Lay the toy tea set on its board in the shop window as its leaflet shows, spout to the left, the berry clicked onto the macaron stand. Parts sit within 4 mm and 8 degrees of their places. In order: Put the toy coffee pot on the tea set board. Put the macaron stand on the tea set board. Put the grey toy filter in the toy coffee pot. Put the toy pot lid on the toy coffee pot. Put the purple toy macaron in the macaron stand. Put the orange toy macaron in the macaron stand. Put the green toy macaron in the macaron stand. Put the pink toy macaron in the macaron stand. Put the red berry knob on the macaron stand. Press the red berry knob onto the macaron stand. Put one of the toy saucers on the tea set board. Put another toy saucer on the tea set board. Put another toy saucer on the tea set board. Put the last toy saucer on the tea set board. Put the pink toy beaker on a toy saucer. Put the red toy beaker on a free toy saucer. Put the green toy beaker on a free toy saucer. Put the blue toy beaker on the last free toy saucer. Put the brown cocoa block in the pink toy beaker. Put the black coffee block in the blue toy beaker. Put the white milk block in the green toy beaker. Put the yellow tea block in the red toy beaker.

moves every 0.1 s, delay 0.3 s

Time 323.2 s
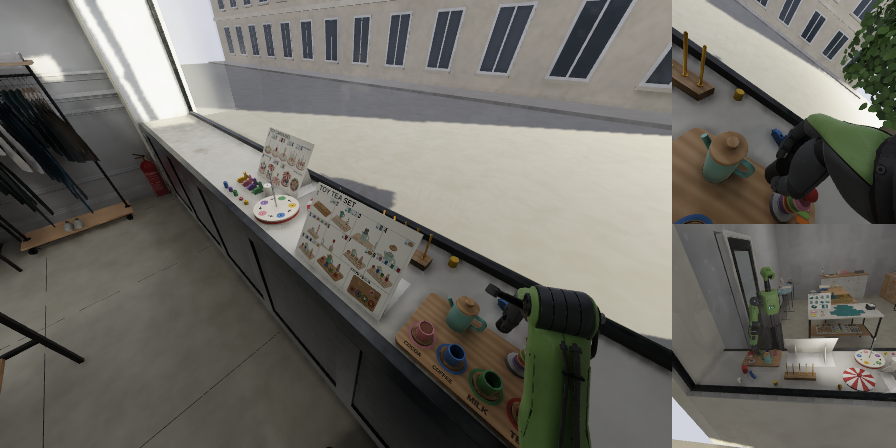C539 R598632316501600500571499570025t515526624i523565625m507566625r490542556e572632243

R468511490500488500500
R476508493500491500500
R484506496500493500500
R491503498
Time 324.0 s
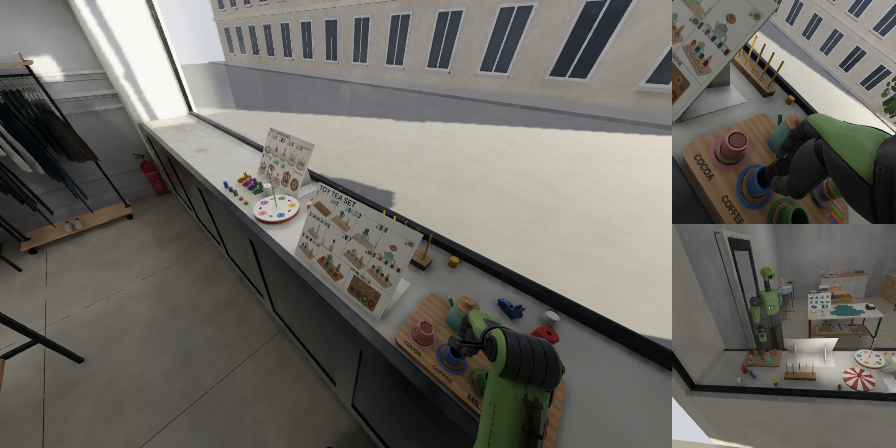C539 R574641308500600500545499589025t515526624i523565625m507566625r490542556e551641233

hold
R500500501500500500500t502513497i499495499r500501499
hold
hold
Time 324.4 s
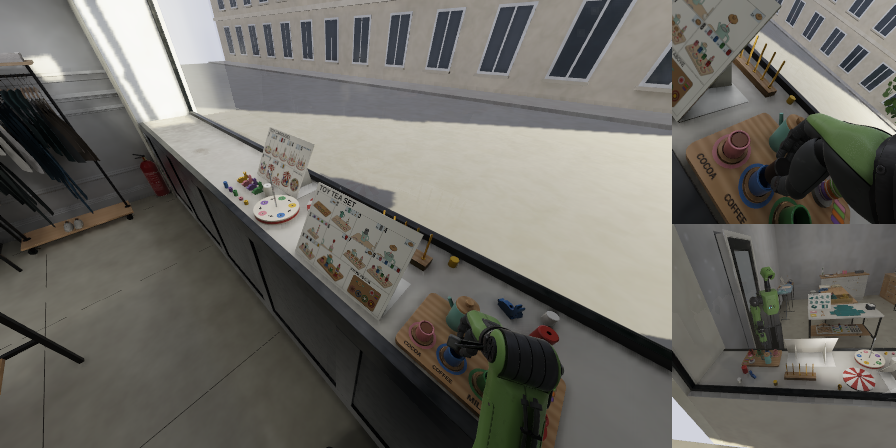C539 R574641308500600500544500590025t515526624i523565625m507566625r490542556e551641233

R499505500500499500500
R498510500
R499513500500499500500
R499513500
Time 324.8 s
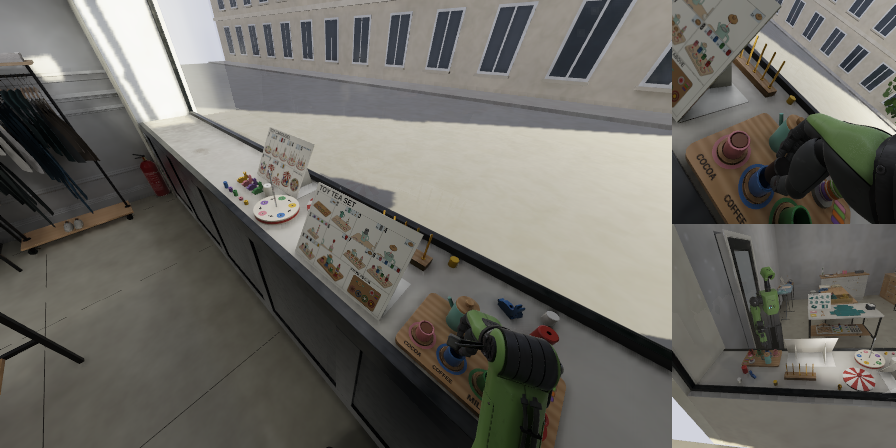C539 R574641308500600500544500590025t516526624i523566625m507566625r490543555e551641233

R500514501
R500515500
R500510500
hold
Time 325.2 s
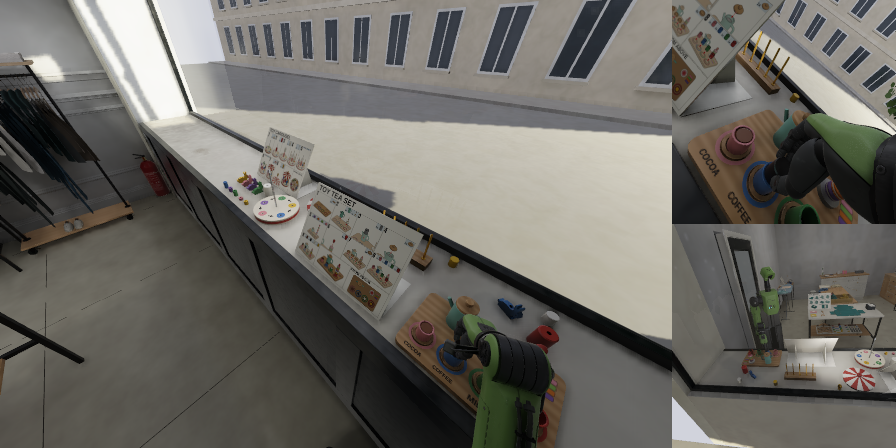C539 R573646308500600500543500590025t516526624i523566625m507566625r490543555e549642230

hold
Rt500509498i499495499m500495499
Rt500503500i500498500m500498500
Rt500499500i500501500m500501500
Rt500498500i500502500m500502500
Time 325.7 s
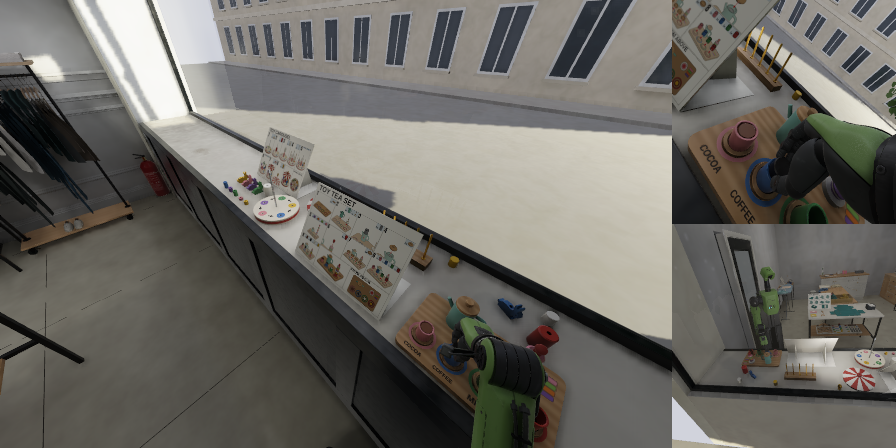C539 R573650308500600500543500590025t516526624i523566625m507567625r490543555e548642227

Rt500497500i500504500m500504500
Rt500496500i500505500m500504500
Rt500494500i500507500m500507500r500498504
Ri500506500r500497506
